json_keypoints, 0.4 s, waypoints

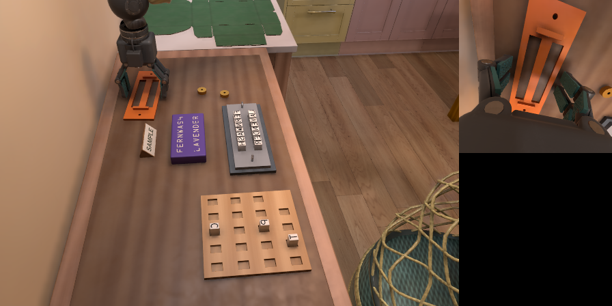R 968 -125 25, 0 0 -100, -99 -16 0, 88. Camera 630 606 555, 11 -71 -70, -99 -16 1
{"arm": {"points": [967.4, -124.4, 144.9, 1021.3, -116.3, 25.1, 914.5, -133.7, 24.7]}}

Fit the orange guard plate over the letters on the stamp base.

{"arm": {"points": [968.5, -124.7, 142.8, 1010.1, -117.9, 22.7, 926.2, -132.4, 23.0]}}
